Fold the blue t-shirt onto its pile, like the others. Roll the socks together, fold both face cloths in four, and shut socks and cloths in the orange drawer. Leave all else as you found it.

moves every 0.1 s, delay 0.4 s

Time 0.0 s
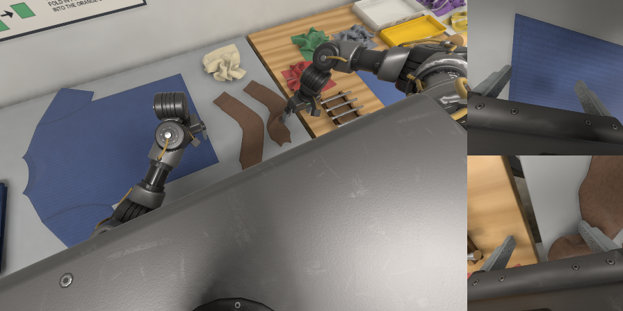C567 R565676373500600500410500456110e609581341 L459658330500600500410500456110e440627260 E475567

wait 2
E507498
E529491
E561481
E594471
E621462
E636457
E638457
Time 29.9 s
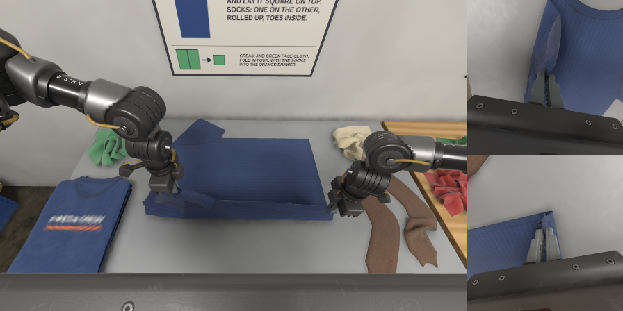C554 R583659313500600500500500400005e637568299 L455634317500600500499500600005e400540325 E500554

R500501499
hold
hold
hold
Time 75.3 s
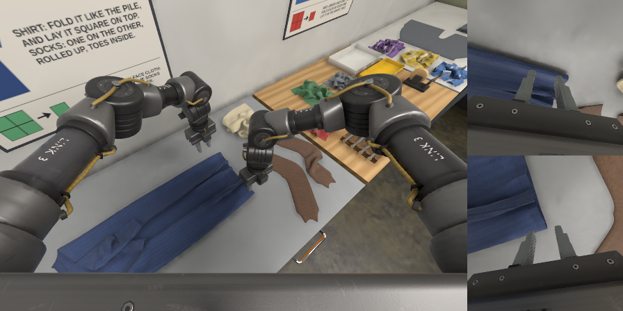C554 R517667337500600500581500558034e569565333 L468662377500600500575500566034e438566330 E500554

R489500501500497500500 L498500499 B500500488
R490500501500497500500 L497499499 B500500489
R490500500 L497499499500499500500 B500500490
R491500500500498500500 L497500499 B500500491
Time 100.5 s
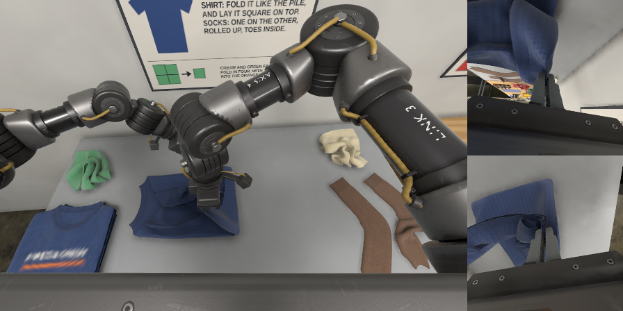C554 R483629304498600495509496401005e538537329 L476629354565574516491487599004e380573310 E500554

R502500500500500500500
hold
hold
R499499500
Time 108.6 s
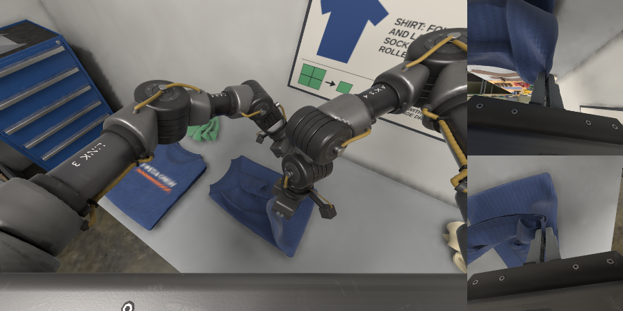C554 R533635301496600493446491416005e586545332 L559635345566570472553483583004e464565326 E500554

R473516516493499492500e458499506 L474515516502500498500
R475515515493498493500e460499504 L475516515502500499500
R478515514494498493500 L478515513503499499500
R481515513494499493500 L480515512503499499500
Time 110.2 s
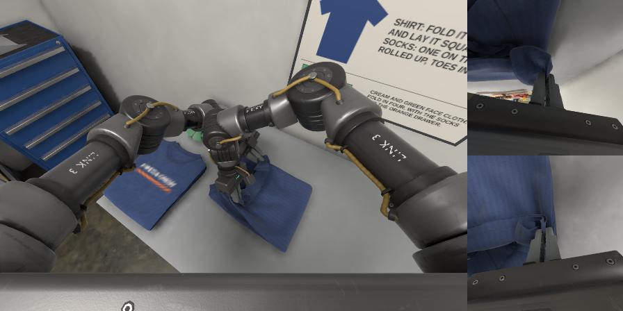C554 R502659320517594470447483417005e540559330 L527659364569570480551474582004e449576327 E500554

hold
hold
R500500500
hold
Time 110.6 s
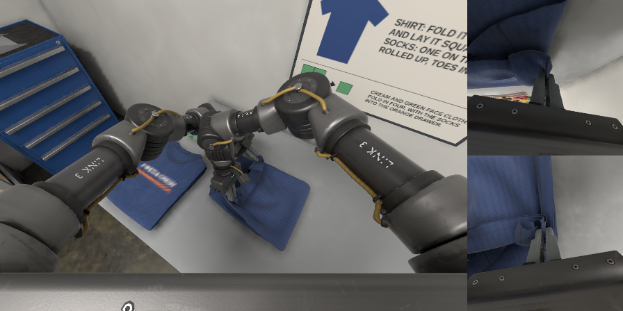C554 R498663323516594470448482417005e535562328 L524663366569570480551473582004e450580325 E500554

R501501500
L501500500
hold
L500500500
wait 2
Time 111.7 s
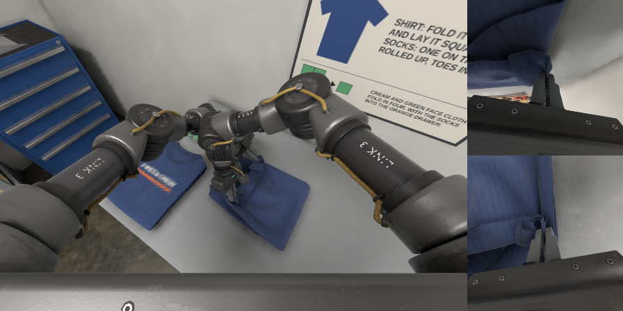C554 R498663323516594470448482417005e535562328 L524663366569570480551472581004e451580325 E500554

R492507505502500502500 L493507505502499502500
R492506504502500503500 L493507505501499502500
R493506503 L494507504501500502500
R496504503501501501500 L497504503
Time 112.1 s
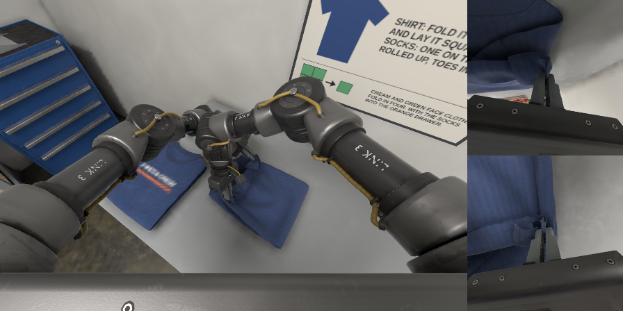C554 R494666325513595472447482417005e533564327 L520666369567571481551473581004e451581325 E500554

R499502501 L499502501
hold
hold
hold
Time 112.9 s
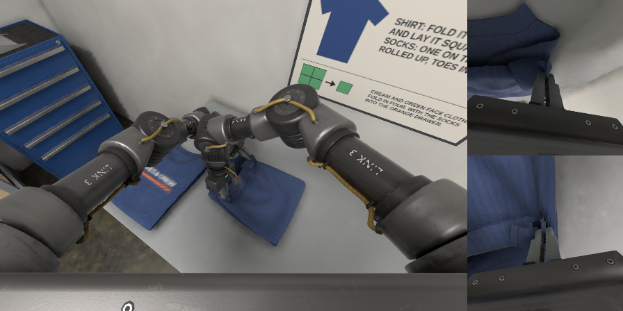C554 R491669327509596474447483417005e531567326 L516669371565574483552473581004e452584324 E500554

hold
R499499501500500501505 L499499500500500500505
R494499504501501503500 L494499504502499502500
R489498507503501505505 L489498507503498505505
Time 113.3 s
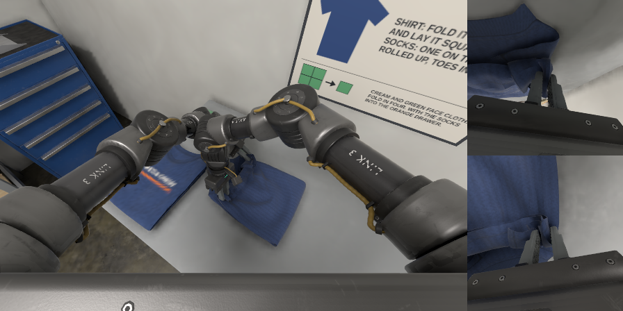C554 R490669327509596474447483417020e531567325 L516669371565574484551472582018e452583324 E500554

R486496508504501505500 L486495508504498506500
R487493508504501505503 L487493508504498506503
R491490504505501504500 L491490505504498508500
R497486501505501503504 L495487502505497511504e495475508
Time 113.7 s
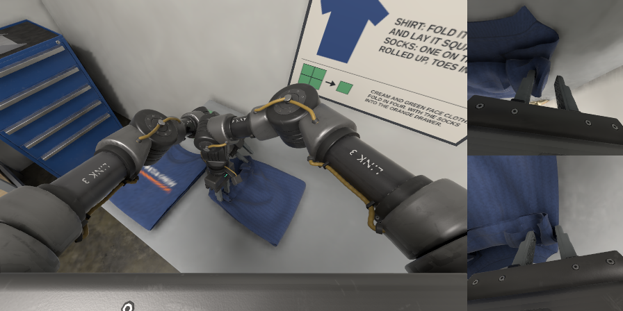C554 R489669328507597475448482417035e531567326 L515669372565575486551472582035e451582324 E500554

R501481498506501502500 L499481500506496513500e496472507
R501476495506501502503 L500476498507496513503e497469508
R503472492505500502500 L500471497507497513500e500466506
R504471492505500502500 L500470497506497512500e505467504
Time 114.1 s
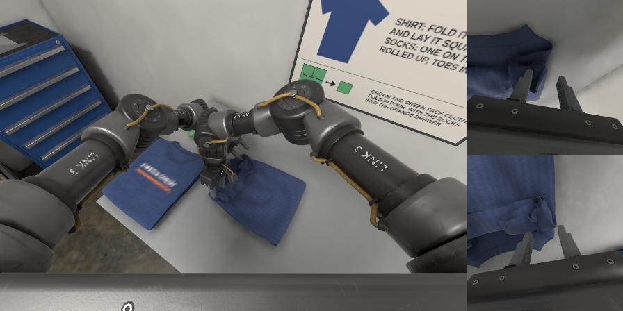C554 R484667331501598480448483416043e534565327 L511667375558581491551472582043e446574328 E500554

R503481494 L501480498503498508500e507478501
hold
hold
hold
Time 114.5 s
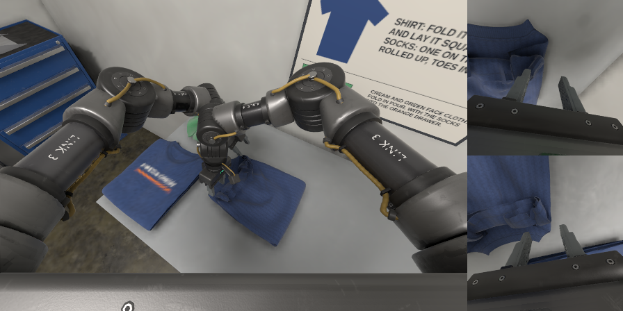C554 R484658330497599489447489416050e540557330 L509658375543590502551474582050e444560331 E500554

hold
hold
L502499498
R500500499
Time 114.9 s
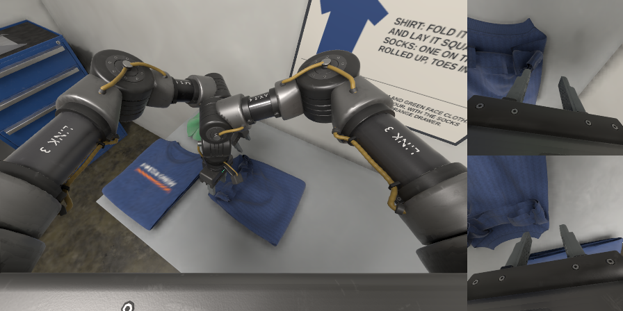C554 R485651328495600492447491415050e543554331 L510651374534594507551476582050e446555332 E500554

hold
hold
R517500492502500500508 L506499491500499504510
R535500484504500501515 L512499482501499508520
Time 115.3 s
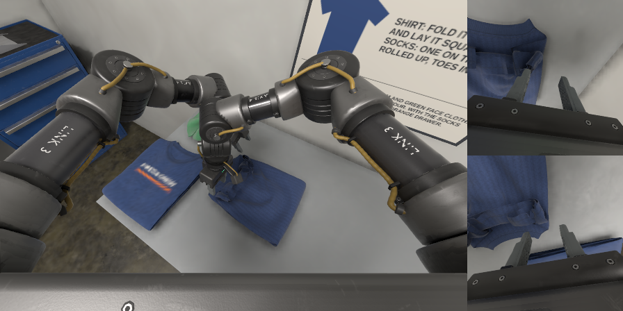C554 R485651328495600492447491415050e543554331 L510651374534594507551476582050e446555331 E500554

R543500483505501502500 L515499478501499510500
R542500485505501502513e537497504 L514499478500498511528
R538501487504500501500e533498502 L510500479500498510500
R534502489504500501507e532499501 L506500480500499510510e523501493
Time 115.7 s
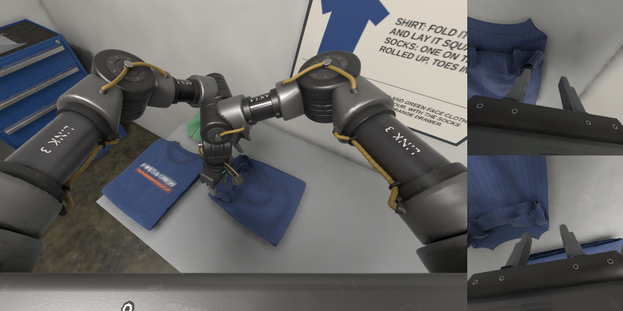C554 R488651326496600493447492415050e546554331 L511651373532595507551477583050e449554331 E500554

R533503490504500501500 L503500481500499510500
R534503492504500501507 L503501480499499509506
R535505494503500502500 L503502478499499507500
R536508496503500503507 L502504475497500504507
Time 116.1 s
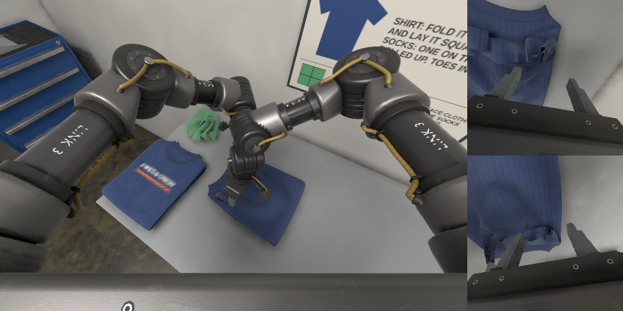C554 R503652321493600500447496415073e561554334 L515651365519598508552483583080e457551330 E500554

R534511499502500504500 L499507475496500502500
R531514501502500504507 L497510476497500502507
R526515501502500503500e539513486 L497512480497500502500
R521516501503500503500e532513486 L497513484496500502500
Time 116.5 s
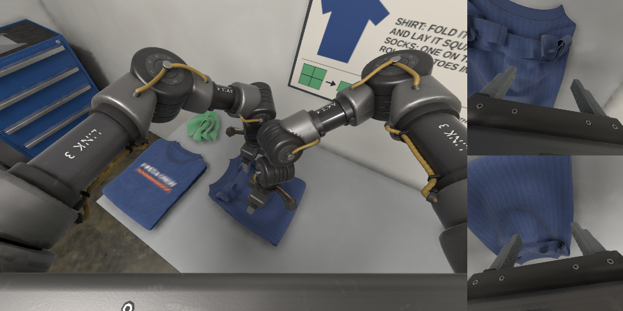C554 R519653317491599506447500415086e577555333 L518651356505600507553491584096e467552327 E500554

R514516501e523514489 L497513491
R508516500e513513493 L498513495
R504515500e507512494 L498515497e497517500
R504516500e506512495 L498516499
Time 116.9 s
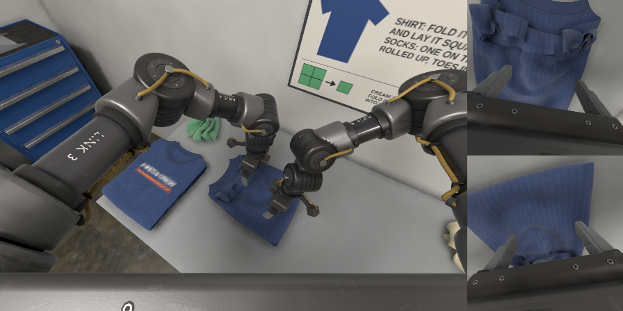C554 R534659317485598510447500415100e597561328 L517656344501600502553497585110e467554327 E500554

R503517500e504513495 L499518499
R502517499e502513496 L500517499
R501511499e502508498 L500511499
Re502503499
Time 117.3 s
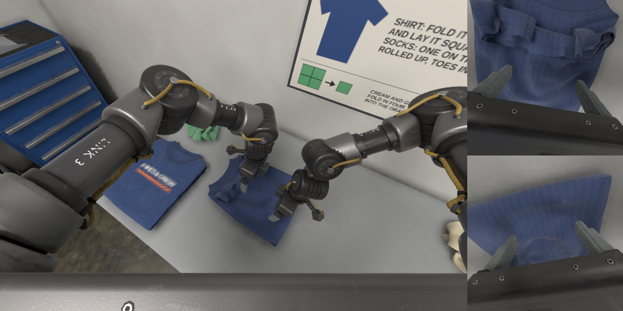C554 R538665317483598511447501415100e603567324 L517661342500600500553500585110e466560326 E500554

hold
hold
hold
hold
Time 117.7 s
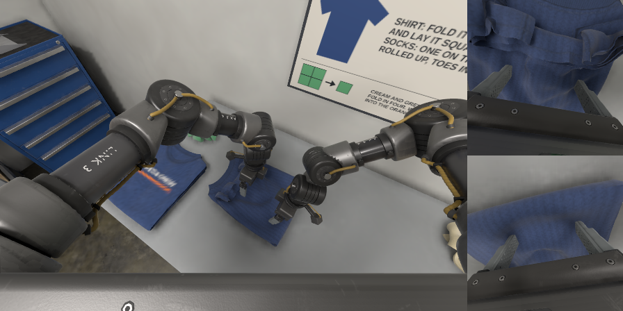C554 R540673317483598511447501415100e604572322 L516669341500600500553500585110e467565325 E500554

hold
R500500501 L500500501
L499500501
hold
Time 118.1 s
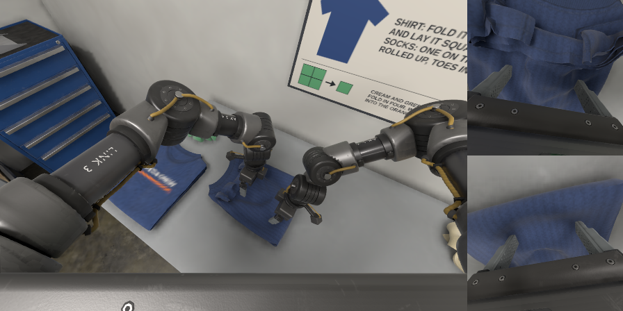C554 R540673317483598512447501415100e605572322 L516669341500600500553500585110e468565325 E500554

hold
hold
hold
hold
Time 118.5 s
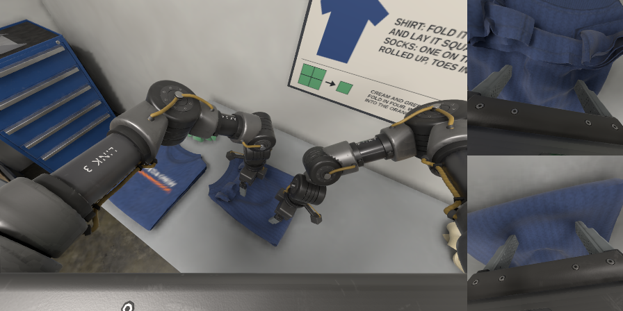C554 R540673318483598512447501415100e605572322 L516669342500600500553500585110e468565325 E500554

R499501500
R499502500
R500502500
R500502500
hold
R499501500
R499502500
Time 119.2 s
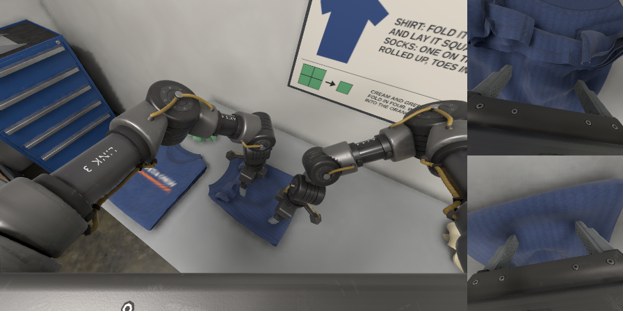C554 R540673318483598512447501415100e604572322 L516669342500600500553500585110e468565325 E500554

R500502500
R500502500
hold
R500501500
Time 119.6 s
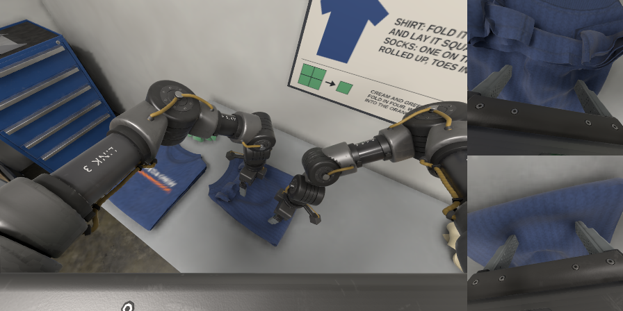C554 R539674318483598512447501415100e604573322 L516669342500600500553500585110e467565325 E500554

R499501500
R499501500
hold
R500500500
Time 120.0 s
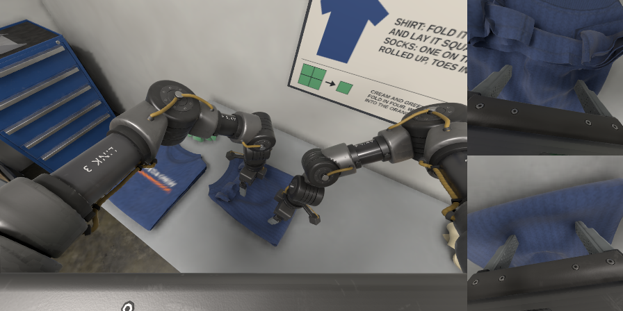C554 R539675318483598512447501415100e604574322 L516669342500600500553500585110e467565325 E500554

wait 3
R500502500
R500504500
R500504500
R499504500500500501500
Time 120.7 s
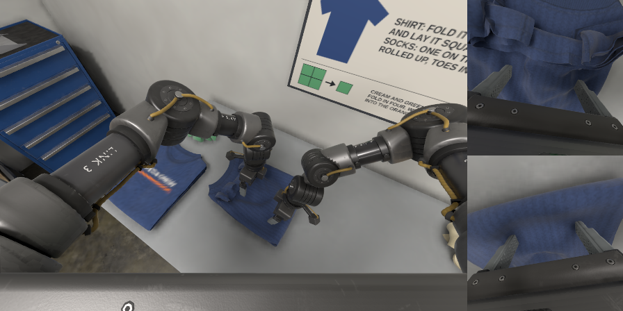C554 R539675318483598512447501415100e604574322 L516669342500600500553500585110e467565325 E500554

R499504500
R500504500
hold
hold
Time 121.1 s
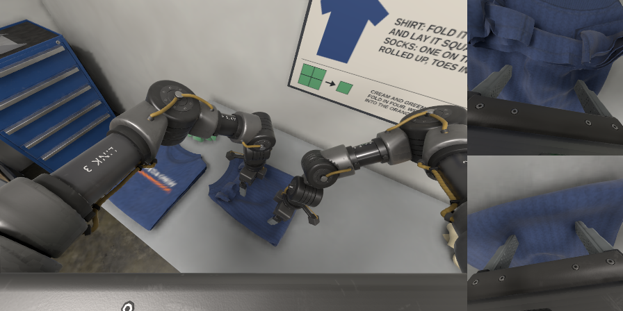C554 R539677318483598512447501415100e604575322 L516669342500600500553500585110e468565325 E500554

L500500500
hold
hold
hold
L496504502
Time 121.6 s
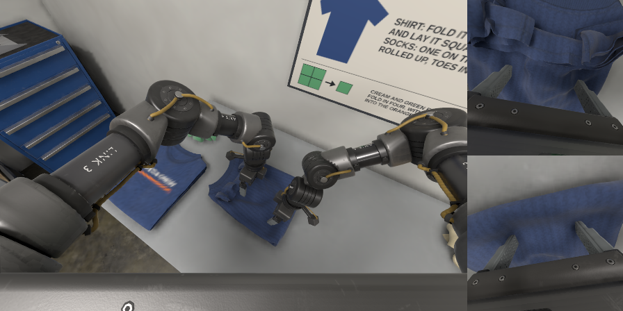C554 R539678318482598511447500415100e605576321 L516669342500600500553500585110e468565325 E500554

L493508504
L491508506
L490505506e492507502
L488503507e489508503
L487502508e488505503
L486500509
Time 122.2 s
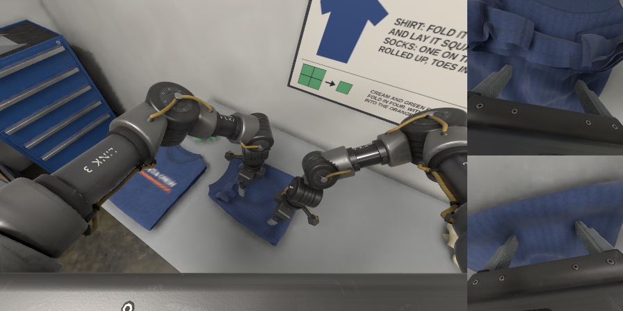C554 R539678318482598511447500415100e604576321 L515670342500600500553500585110e467567325 E500554

L484500510
L485500510
R499502501 L485500509
L486501509
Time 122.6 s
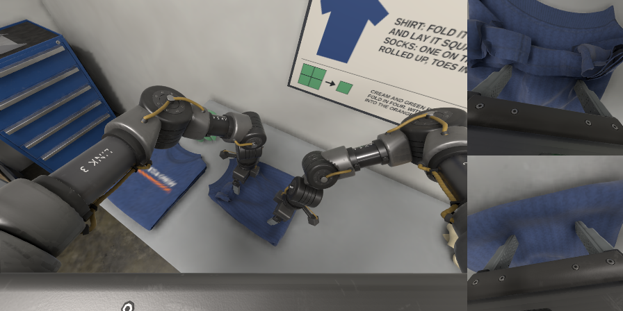C554 R539678318482598511447500415100e605576321 L510672345500600500553500585110e462569326 E500554

R500501500 L486501509
L486501509
L487501509
L488501508
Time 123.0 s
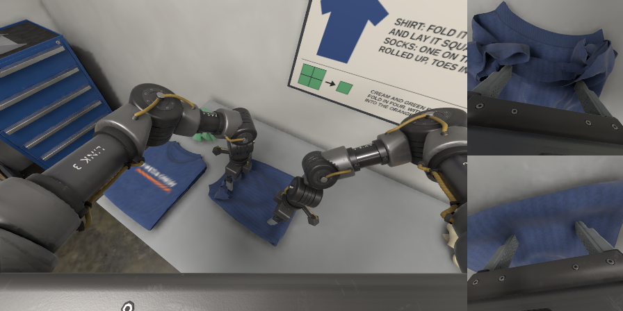C554 R539678318482598511447500415100e604576321 L504672349500600500553500585110e457569328 E500554

L489501507
L489502507
L490503507
L491503506
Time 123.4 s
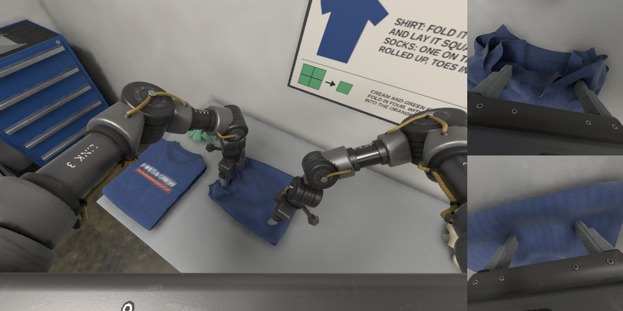C554 R539678318482598511447500415100e605576321 L498673353500600500553500585110e453568328 E500554

L492503505
L493504505
L494504504
L496502503
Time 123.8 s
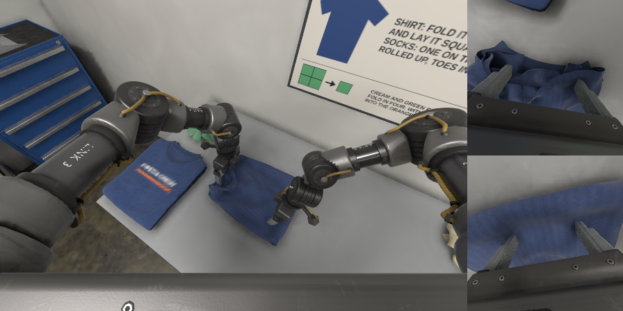C554 R539678318482598511447500415100e605576321 L492673356500600500553500585110e450569329 E500554

hold
L500500500
hold
L500498500500500500495
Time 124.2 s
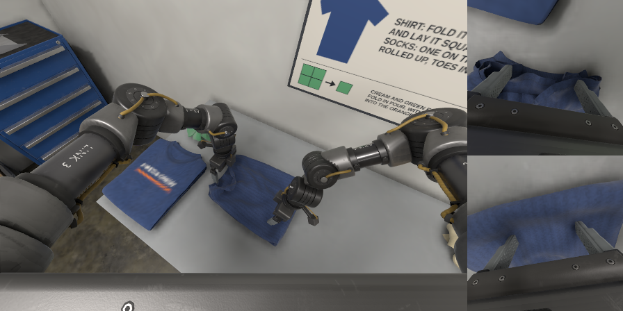C554 R539678318482598511447500415100e605576321 L489675358500600500553500585110e448570329 E500554

L498488501
L497477501500500500490
L497474501
L499477498499500500481
L506481491
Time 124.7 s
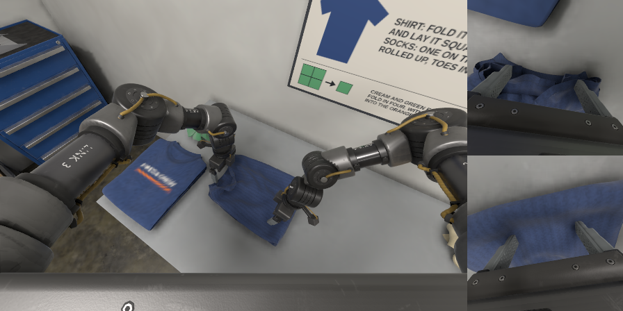C554 R539678318482598511447500415100e605576321 L489675359500600500553500585109e448570329 E500554

L516485483500500501474
L524489476e512491499
L529492471500500500481e518494499
L531500471
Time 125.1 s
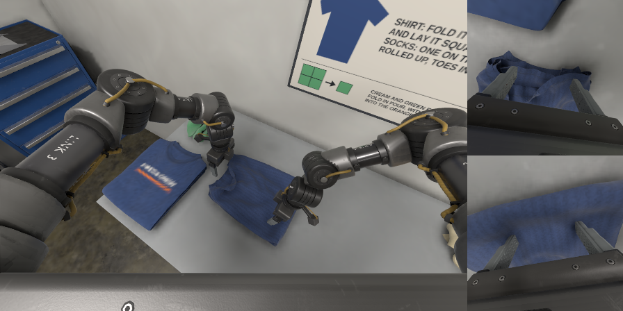C554 R539678318482598511447500415100e605576321 L488665359500600500553500585085e444562331 E500554

L532507473499500500489
L528514477
L521518483
L512521489
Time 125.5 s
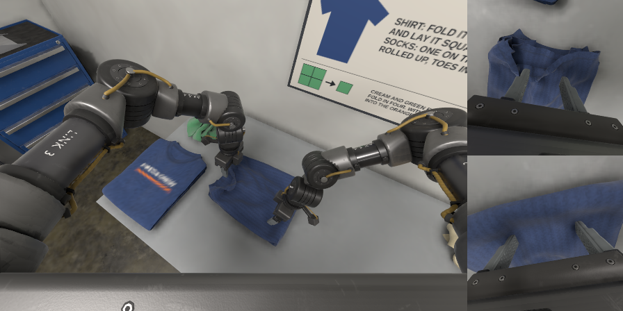C554 R539678318482598511447500415100e605576321 L497659349500600500553500585047e448558331 E500554

R499502500 L504521495
L500519499
L499516500
L497510502
